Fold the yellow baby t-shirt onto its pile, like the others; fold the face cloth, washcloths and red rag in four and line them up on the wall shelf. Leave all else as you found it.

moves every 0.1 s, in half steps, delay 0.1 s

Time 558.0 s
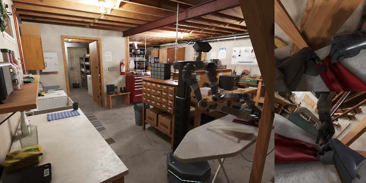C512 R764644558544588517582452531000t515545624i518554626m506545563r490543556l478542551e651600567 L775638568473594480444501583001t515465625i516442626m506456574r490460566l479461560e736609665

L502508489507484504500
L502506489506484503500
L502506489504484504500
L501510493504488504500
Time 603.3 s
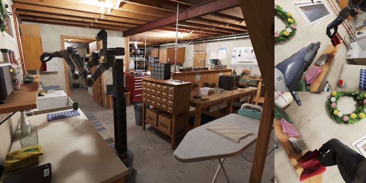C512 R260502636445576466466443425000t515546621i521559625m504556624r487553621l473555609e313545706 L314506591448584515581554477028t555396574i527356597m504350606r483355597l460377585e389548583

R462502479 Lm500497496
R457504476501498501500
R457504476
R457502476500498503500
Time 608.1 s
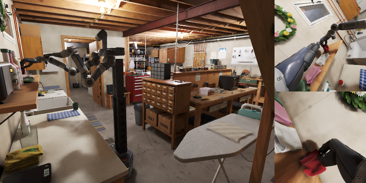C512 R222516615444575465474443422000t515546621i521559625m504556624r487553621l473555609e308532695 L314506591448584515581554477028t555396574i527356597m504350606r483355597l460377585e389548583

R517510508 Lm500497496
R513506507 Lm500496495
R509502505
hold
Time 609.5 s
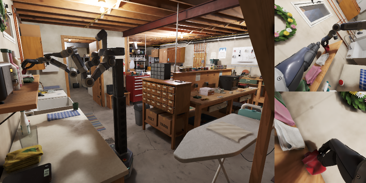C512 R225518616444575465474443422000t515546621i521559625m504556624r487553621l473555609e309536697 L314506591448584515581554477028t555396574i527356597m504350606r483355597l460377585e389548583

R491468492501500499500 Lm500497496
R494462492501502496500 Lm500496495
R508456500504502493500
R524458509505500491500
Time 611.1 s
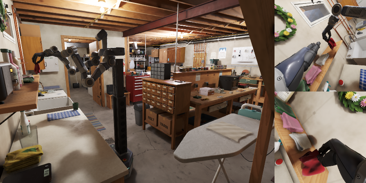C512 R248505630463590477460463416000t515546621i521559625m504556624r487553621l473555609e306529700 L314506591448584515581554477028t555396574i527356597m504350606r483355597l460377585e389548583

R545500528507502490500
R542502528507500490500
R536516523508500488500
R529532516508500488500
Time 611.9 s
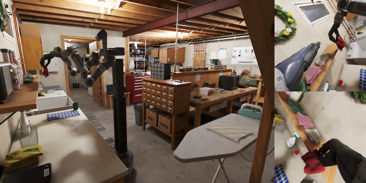C512 R262514638478597486454477414000t515546621i521559625m504556624r487553621l473555609e307534704 L314506591448584515581554477028t555396574i527356597m504350606r483355597l460377585e389548583

R500550500504500493500
R500548500503500494500
R500538500503500497500
R501526499503500497500
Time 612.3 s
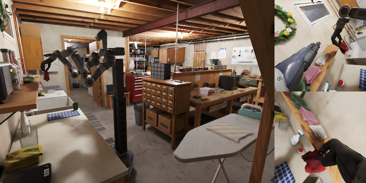C512 R262527638484598490453483413000t515546621i521559625m504556624r487553621l473555609e310540705 L314506591448584515581554477028t555396574i527356597m504350606r483355597l460377585e389548583

R503512500
hold
hold
hold
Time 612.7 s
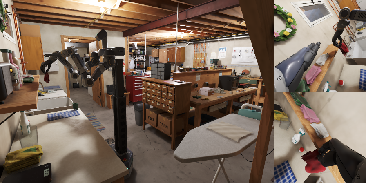C512 R262529638485598491453485413000t515546621i521559625m504556624r487553621l473555609e311541705 L314506591448584515581554477028t555396574i527356597m504350606r483355597l460377585e389548583

hold
hold
hold
hold
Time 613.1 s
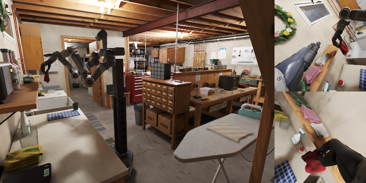C512 R262529638485598491453484413000t515546621i521559625m504556624r487553621l473555609e311541705 L314506591448584515581554477028t555396574i527356597m504350606r483355597l460377585e389548583

hold
hold
hold
hold
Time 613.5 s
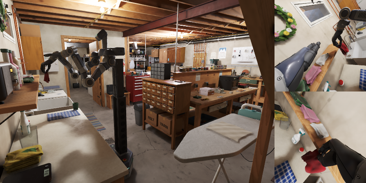C512 R262529638485598491453484413000t515546621i521559625m504556624r487553621l473555609e311541705 L314506591448584515581554477028t555396574i527356597m504350606r483355597l460377585e389548583

hold
R497500497
R490500493
R483500489
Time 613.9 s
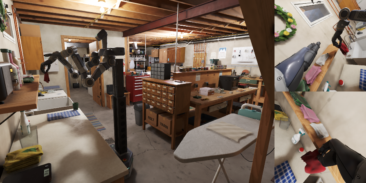C512 R262529638485598491453484413000t515546621i521559625m504556624r487553621l473555609e311541705 L314506591448584515581554477028t555396574i527356597m504350606r483355597l460377585e389548583

R480502487
R478502485
R477500484
R478500485 Lm500501500
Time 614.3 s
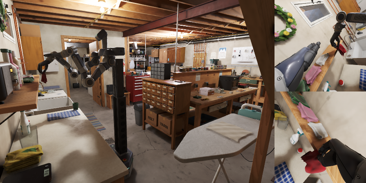C512 R256530634485598491453485413000t515546621i521559625m504556624r487553621l473555609e310539703 L314506591448584515581554477028t555396574i527356597m504350606r483355597l460377585e389548583

R478500485 Lm500497496
R478502485 Lm500496495
R477502484
R477500484
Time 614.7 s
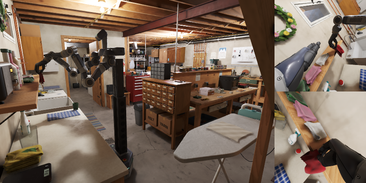C512 R250531631485598491453485413000t515546621i521559625m504556624r487553621l473555609e308536701 L314506591448584515581554477028t555396574i527356597m504350607r483355597l460377585e389548583

R477500487
R477500487
R478500485497500503500 Lm500501500
R480500484 Lm500497496
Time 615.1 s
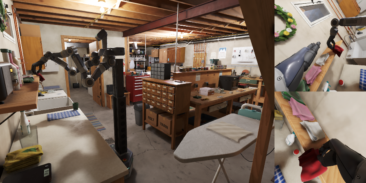C512 R245531627485598491453485413000t515546621i521559625m504556624r487553621l473555609e307532698 L314506591448584515581554477028t555396574i527356597m504350606r483355597l460377585e389548583

R478500485499500504500 Lm500496495
R478498485499500504500
R478500485497500503500
R478498485497500503500
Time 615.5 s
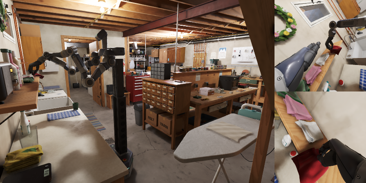C512 R239531624483598489453482413000t515546621i521559625m504556624r487553621l473555609e306529696 L314506591448584515581554477028t555396574i527356597m504350606r483355597l460377585e389548583

R478500485499500504500
R478498485497500506500 Lm500501500
R480500487 Lm500497496
R480498487496500504500 Lm500496495
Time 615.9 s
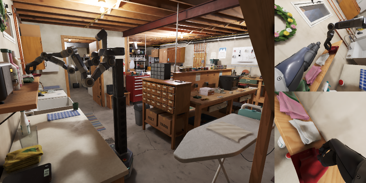C512 R233531620480597488454480414000t515546621i521559625m504556624r487553621l473555609e306525693 L314506591448584515581554477027t555396574i527356597m504352608r483355597l460377585e389548583

R480498487495500509500
R480500487493500510500
R480498487492500512500
R480498487492500512500
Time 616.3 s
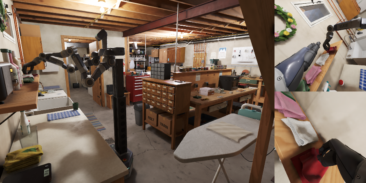C512 R228532617475596484455474414000t515546621i521559625m504556624r487553621l473555609e306523691 L314506591448584515581554477028t555396574i527356597m504350606r483355597l460377585e389548583

R480500487492500512500 Lm500501500
R480500487493500513500 Lm500497496
R480500487493502513500
R480498487492502512500
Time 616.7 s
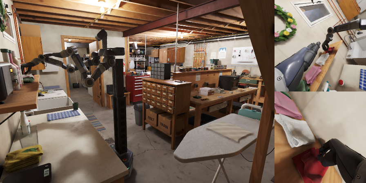C512 R222532613466592479458466416000t515546621i521559625m504556624r487553621l473555609e306522689 L314506591448584515581554477027t555396574i527356597m504351608r483355597l460377585e389548583

R481498485492500512500
R485500489493500510500
R491500495496500507500
hold
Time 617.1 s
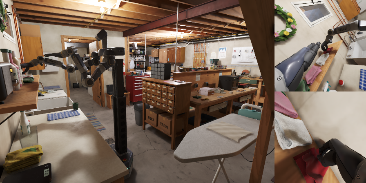C512 R217532610460588475460459418000t515546621i521559625m504556624r487553621l473555609e307522687 L314506591448584515581554477028t555396574i527356597m504350606r483355597l460377585e389548583

R501498501499500501500
hold
hold
R503500500t503517492i499486494m501495498
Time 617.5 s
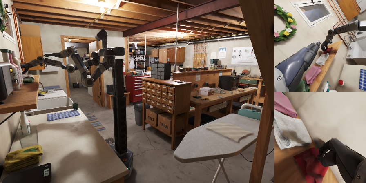C512 R217532610459587474461458418000t515546621i521559625m504556624r487553621l473555609e307521687 L314506591448584515581554477028t555396574i527356597m504350606r483355597l460377585e389548583

R501502499t503521489i499483493m501494497
Rt502514494i500487495m500496498r500502500l500502500
R503498500t501498500i500496498m500501500r500506500l500506500
Rt500486503i500503500m500505501r500508500l501506500
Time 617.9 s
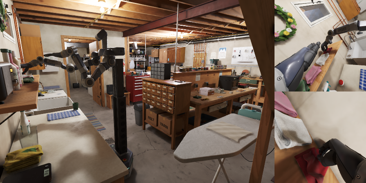C512 R216532609459587474461458418000t516547621i521559625m504557624r487554621l473556609e307521687 L314506591448584515581554477028t555396574i527356597m504350606r483355597l460377585e389548583

R503496500t499485503m500505501r500507500l500506500
Rt499482503i500507501m500508501r500507500l500507500
R504496498t500492501i500504500m500504500
Rt500494500i500505500m500505500r500506500l500507500
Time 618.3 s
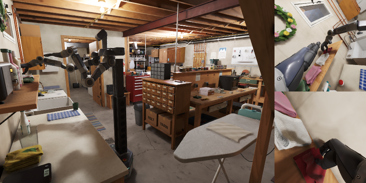C512 R216532609459587474461458418019t515530624i521563625m504564625r487563621l473564609e307520686 L314506591448584515581554477028t555396574i527356597m504350606r483355597l460377585e389548583

R504496501
R504494501t500497500i500503500m500503500
R506492503i500502500m500502500r500502500l500502500
R507492504
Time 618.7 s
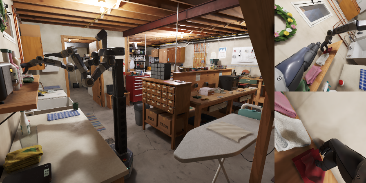C512 R216531609459587474461458418026t515526624i521567625m504567625r487568621l473570609e307519686 L314506591448584515581554477028t555396574i527356597m504350606r483355597l460377585e389548583

R507490507
R510484509
R513476512
R518472513
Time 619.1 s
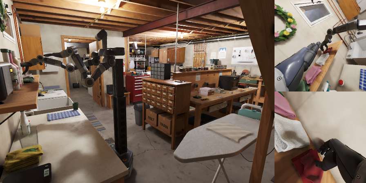C512 R216529609459587474461458418028t515526624i521568625m504568625r487569621l473571609e307520687 L314506591448584515581554477028t555396574i527356597m504350606r483355597l460377585e389548583

R516470515
R516470515
R515472514e495494512
R510482509
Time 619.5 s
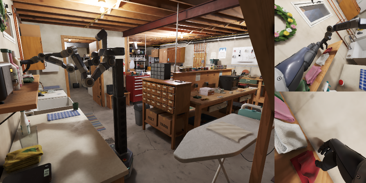C512 R220522612459587474461457418028t515526624i521568625m504568625r487569621l473571609e306521689 L314506591448584515581554477028t555396574i527356597m504350606r483355597l460377585e389548583

hold
R504498501
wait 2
R503500506501500499500
R505502513503500494500
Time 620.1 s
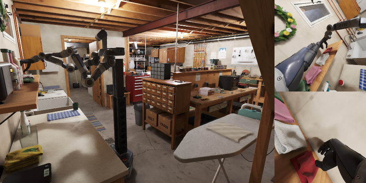C512 R220521613459587474461458418028t515526624i521568625m504568625r487569621l473571609e306521690 L314506591448584515581554477028t555396574i527356597m504350606r483355597l460377585e389548583

R505502518507500490500
R505506521509500487500
R507506522509500487500
R505506524508500486500
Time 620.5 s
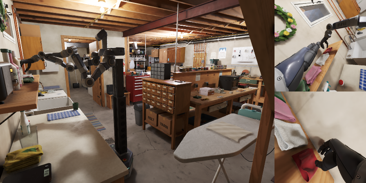C512 R220522616464590477459463417028t515526624i521568625m504568625r487569621l473571609e305518691 L314506591448584515581554477028t555396574i527356597m504350606r483355597l460377585e389548583

R505506524508500486500 Lm500501500
R505506524509500487500 Lm500497496
R507506522509500487500 Lm500496495
R508508521509500487500
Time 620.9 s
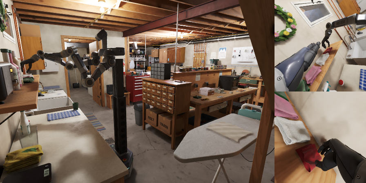C512 R221524621475596484455474415028t515526624i521568625m504568625r487569621l473571609e304513691 L314506591448584515581554477027t555396574i527356597m504352608r483355597l460377585e389548583

R508514515507500490500
R506520508504500493500
R506522505
R506522505503500497500 Lm500501500
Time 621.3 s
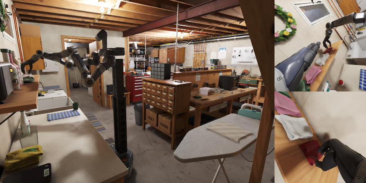C512 R222528624483598489453482414028t515526624i521568625m504568625r487569621l473571609e304509690 L314506591448584515581554477028t555396574i527356597m504350606r483355597l460377585e389548583

R505518507503500497500 Lm500497496
R504512504503500497500 Lm500496495
hold
hold
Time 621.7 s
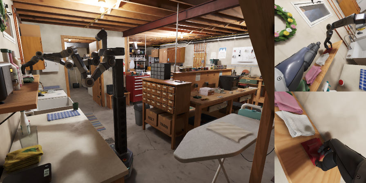C512 R222532625485598491453485413028t515526624i521568625m504568625r487569621l473571609e304510690 L314506591448584515581554477027t555396574i527356597m504351607r483355597l460377585e389548583

hold
hold
R506500503 Lm500501500
R507500504 Lm500497496
Lm500496495
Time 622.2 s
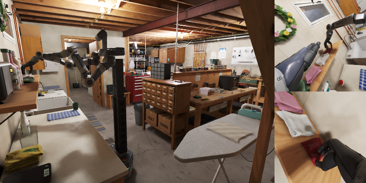C512 R222532625485598491453485413028t515526624i521568625m504568625r487569621l473571609e304510690 L314506591448584515581554477028t555396574i527356597m504351607r483355597l460377585e389548583

hold
hold
hold
R504500501
R504502501 Lm500501500
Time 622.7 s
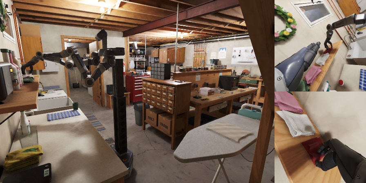C512 R222532625485599491453485413028t515526624i521568625m504568625r487569621l473571609e304510690 L314506591448584515581554477028t555396574i527356597m504350606r483355597l460377585e389548583

R507504501 Lm500497496
R506506503
R504506504
R504506501
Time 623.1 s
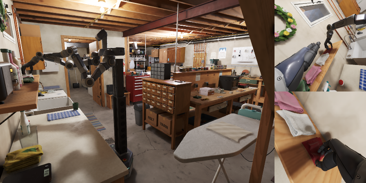C512 R223533625485598491453485413027t514526624i521568625m504568625r487569621l473571609e304511690 L314506591448584515581554477027t555396574i527356597m504351607r483355597l460377585e389548583

R504506501
Rt501498501
hold
Rt502498501
R503508503
Rt502497501
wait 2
R501496501
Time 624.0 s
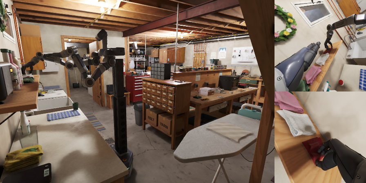C512 R223533625485598491453485413026t514527624i521568625m504568625r487569621l473571609e304511690 L314506591448584515581554477028t555396574i527356597m504350606r483355597l460377585e389548583

R501492501
R504484501t502497500
R506472503t500500499
R509464505496502502500t499501499 L506498503
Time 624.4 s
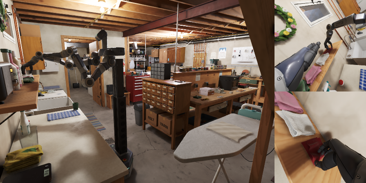C512 R222532625486599491453485413029t516524625i521568625m504568625r487569621l473571609e304509690 L313506590448584515581554477028t555396574i527356597m504350606r483355597l460377585e389548583

R516466506494506503500
R520472511495508506500t499501500
R520472511495508506500
R520474508493510505500
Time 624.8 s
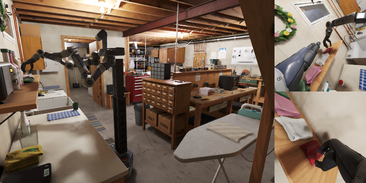C512 R224525626483598489451482415028t515525624i521568625m504568625r487569621l473571609e303512692 L314506591448584515581554477028t555396574i527356597m504350606r483355597l460377585e389548583

R521472506492510506500
R522472509493510507500
R522472509495508506500
R517478508496506504500
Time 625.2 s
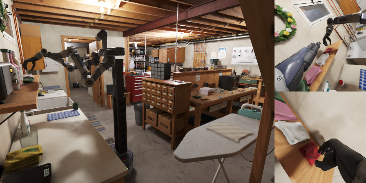C512 R228519627477596485445474421028t515525624i521568625m504568625r487569621l473571609e304519696 L314506591448584515581554477028t555396574i527356597m504350606r483355597l460377585e389548583

R512484505496506502500
hold
R504498501
hold
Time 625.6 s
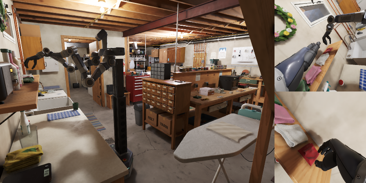C512 R230516628474595483442471424028t515525624i521568625m504568625r487569621l473571609e304521697 L314506591448584515581554477028t555396574i527356597m504350606r483355597l460377585e389548583

hold
hold
hold
R513496507499502501500t500491500i500509500m500509500r500509500l500509500 L508498500500498500500
R523492510499504501500t500483500i500517500m500516500r500516500l500517500 L515498495500496497500
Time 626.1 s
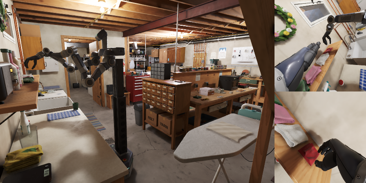C512 R230516628475595483442471424028t515525624i521568625m504568625r487569621l473571609e304521697 L314506591448584515581554477028t555396574i527356597m504350606r483355597l460377585e389548583

R533490517499506499500t500476500i500524500m500518501r500518501l500519499 L522496491498492496500
R542488522497508497500t500474500i500526500m500522501r500521500l500518496 L526496489498488496500
R546488524497508497500t500478499i500521499m500523500r500521500l500515494 L528496490498488496500
R546486524497508497500m500518499l499512494 L528496490500488494500
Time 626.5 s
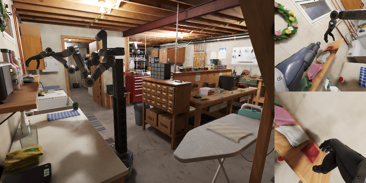C512 R236514631474595483439470427075t515501625i521594626m504589626r487590622l472592608e305526699 L317506588449585511583552482028t555396574i527356597m504350606r483355597l460377585e390548582

R545486522497508497500i500504499m500509499r500508499 L528496488500488494500
R545488522497508497500r500504499 L528496488500488494500m500501500
R543488524497508497500t500499500l500503498e502512515 L526496489500488494500m500497496
R545488525497508497500r500502500 L526496489498488493500m500496495
